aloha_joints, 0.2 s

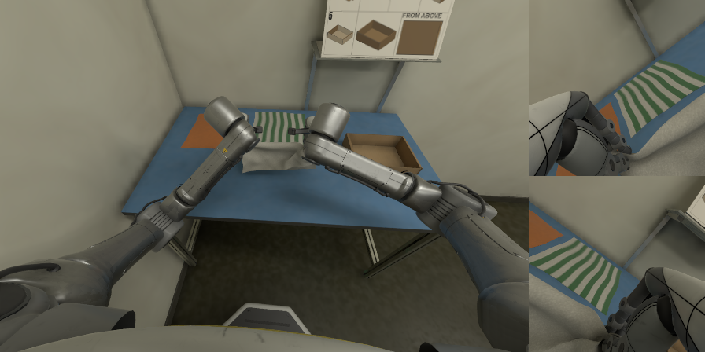R joints 50 35 -53 112 20 -90 70, 681 -100 951, 14 0 -99, 99 -2 14, 0, tips 15 31 133, 24 47 133, 6 49 134, -11 51 131. L joints 37 17 -28 110 6 -96 41, 680 127 952, 14 0 -99, -99 0 -14, 0, tips 17 -40 133, 26 -52 135, 5 -49 134, -11 -51 132. Torso joints 722. Base. Head 5 50. Camera 133 6 1416, 64 6 -77, 9 -100 0
[0.637, 0.300, -0.496, 1.925, 0.105, -1.671, 0.719, 0.00, 0.017, -0.040, 0.133, 0.026, -0.052, 0.135, 0.005, -0.049, 0.134, -0.011, -0.051, 0.132, 0.866, 0.615, -0.921, 1.959, 0.345, -1.570, 1.218, 0.00, 0.015, 0.031, 0.133, 0.024, 0.047, 0.133, 0.006, 0.049, 0.134, -0.011, 0.051, 0.131, 0.722, 0.000, 0.000, 0.000, 0.086, 0.871]

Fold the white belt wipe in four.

[0.607, 0.303, -0.509, 1.901, 0.087, -1.618, 0.721, 0.00, 0.021, -0.075, 0.115, 0.018, -0.030, 0.123, 0.005, -0.039, 0.129, -0.011, -0.052, 0.132, 0.851, 0.613, -0.953, 1.930, 0.316, -1.538, 1.246, 0.00, 0.019, 0.067, 0.118, 0.018, 0.030, 0.124, 0.005, 0.039, 0.128, -0.011, 0.051, 0.132, 0.721, 0.000, 0.000, 0.000, 0.087, 0.871]
